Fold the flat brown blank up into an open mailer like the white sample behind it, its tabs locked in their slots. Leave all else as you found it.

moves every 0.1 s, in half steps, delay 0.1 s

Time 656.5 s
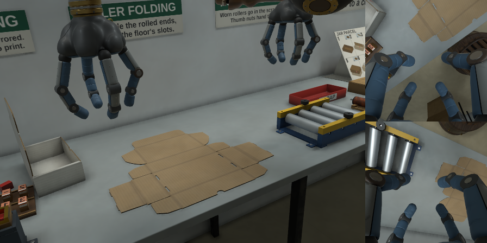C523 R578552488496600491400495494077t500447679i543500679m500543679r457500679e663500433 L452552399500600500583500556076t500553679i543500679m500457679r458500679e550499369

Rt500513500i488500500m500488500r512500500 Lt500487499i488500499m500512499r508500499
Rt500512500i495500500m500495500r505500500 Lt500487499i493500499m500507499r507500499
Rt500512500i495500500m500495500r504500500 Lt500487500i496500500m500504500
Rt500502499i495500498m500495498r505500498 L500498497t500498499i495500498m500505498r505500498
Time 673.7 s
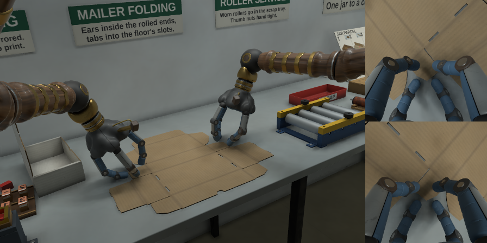C523 R526618487462590480453500588043t500469679i531500679m500531679r472500677e621542423 L449618446538590521548500412042t500531679i531500679m500469679r471500677e424522332

Rr493499503 Lr494500503
Rr492499504
Lr493500504
R498504497r491499504 L504502499r492499504
R490500493r490499504 L512500503r491499504
R482498489 L520498507r491499504
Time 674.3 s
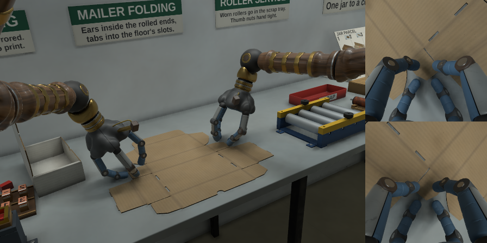C523 R525618487462590480453500588043t500469679i531500679m500531679r471500678e620541423 L449618446538590521548500412042t500531679i531500679m500469679r471500678e424522332

R482500489r491500504 L523498508r491499504
R486500491498500504500r492500504 L516500505500502497500
R494494492493500515500 L508494501505502486500
R501488494486500525500 L502488496511500475500
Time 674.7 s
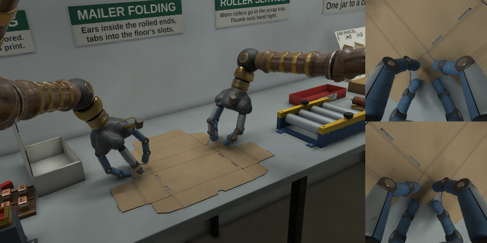C523 R522617486461590479453500588043t500469679i531500679m500531679r466499680e619542423 L452617448539590521547500412042t500531679i531500679m500469679r466500680e424522334

R504486499484500532500 L498484494516500468500r497500501e513524473
R504482499485500531500r499500500 L496482495518500470500r500500499
R500478497489500523500r502501499 L502476499512500479500r503501499
R496476495495500514500r506501498 L507476500506500488500r507500498
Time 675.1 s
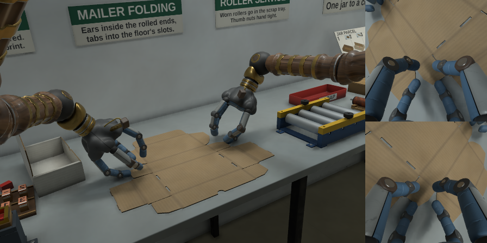C523 R523613486444577470453500588043t500469679i531500679m500531679r458500683e621543422 L452613448556577530547500412042t500531679i531500679m500469679r459500682e427526328

R495482494498500507500r510500497 L507482500r510500497
Rr513500496 Lr513500496
Rr515500495 L508498501500500497500r515500495
Rr517500495 Lr515500495
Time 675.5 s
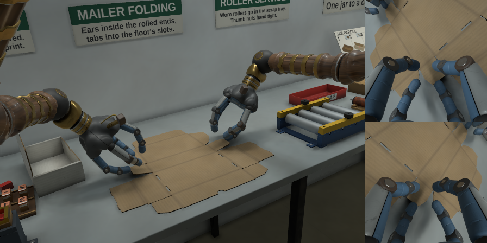C523 R523610486442575469453500588043t500468679i531500679m500531679r459500682e621543421 L452610448558575531547500412042t500531679i531500679m500469679r461500681e427527327

Rr517500494 L510500500r515500495
R491494491r517500494 L514494502r514500496
R486484488r515501495e500494510 L521484505r512500497
R490486490500498497500r511501496e503494510 L516486501498500504500
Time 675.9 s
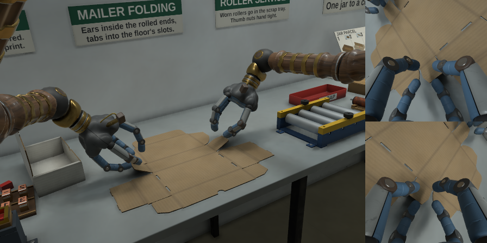C523 R523609486442575469453500588043t500468679i531500679m500531679r471500677e621543421 L452609448558575531547500412042t500531679i531500679m500469679r473500677e426527327

R507498500507498485500r504500499 L498498494492500516500r502500500
R516502505510500483500r500500501 L486504491491500519500r498501501
Rr493500503 Lr493500503
R506498498500500497500r491500504 Lr492500503
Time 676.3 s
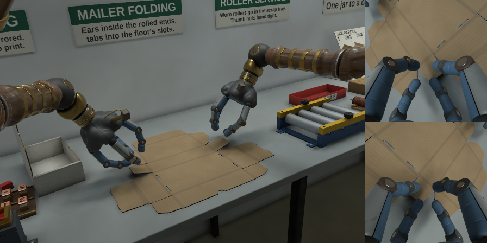C523 R524609487449582473453500588043t500469679i531500679m500531679r477500675e623542422 L451609447550582527547500412042t500531678i531500679m500469679r476500676e424524327

hold
hold
R541498488504500492500 L488498459496500508500e485490476
R582498477508500487500 L474498420492500513500r499500500e473486443
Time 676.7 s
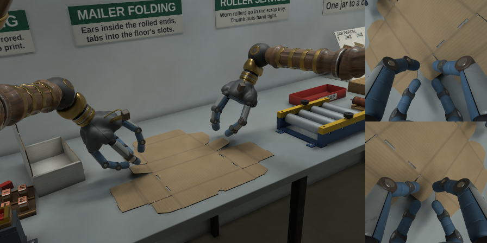C523 R525609486450583473453500588043t500469679i531500679m500531679r470500679e623542422 L451609446550582527547500412042t500531678i531500679m500469679r470500679e424524327

R596496469508500484500 L469496404492500516500e474488430
R594502463507500485500 L475502402492500516500e480490433
R588514458505498489500 L482514404493500510500e491498430
R576524455501498492500 L492524414496500505500e500504436
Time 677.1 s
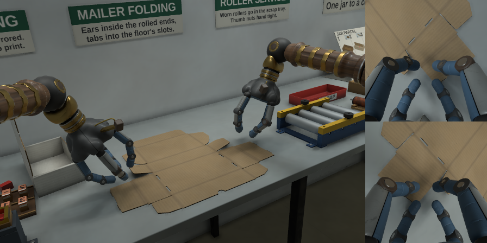C523 R546609481459589479453499588043t500469679i531500679m500531679r469500679e632548410 L445609425540589522548501412042t500531678i531500679m500469679r469500679e419521310

R545518470 L498518447e503504463
R516506488 Le501500494
L502500499497502500500
hold
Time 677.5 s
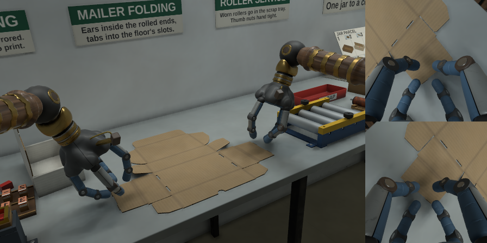C523 R555612476461590480453500588043t500469679i531500679m500531679r469500679e634551399 L444612416539590522548501412042t500531678i531500679m500469679r469500679e419522300

R500502497 L503500498
R498512494 L506512498
R494522492 L508524501
R492524493 L510526503
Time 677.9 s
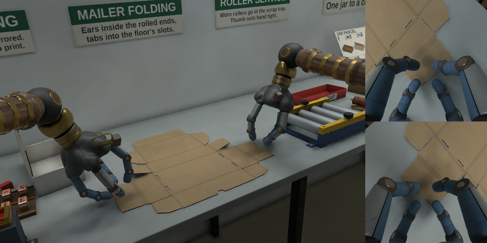C523 R554615475462590479452500588043t500469679i531500679m500531679r469500679e633552399 L445615416539590521547500412042t500531678i531500679m500469679r469500679e420523301

R494520495 L507520502
R494510495 L508508504
R491502494 L512500503
R486500491r497500501 L516498505r498500501
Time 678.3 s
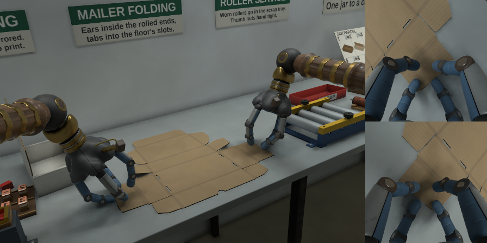C523 R552618474462590479452500588043t500469679i531500679m500531679r471500678e632552399 L447618417539590521547500412042t500531678i531500679m500469679r470500678e421524303

R486498491500500503500 L516498505502500499500
R492494493495500514500 L510492503506500488500r499500501
R499488496488500524500 L504486499511500475500
R502484499484500532500r503499500 L500484497516500468500r503499500
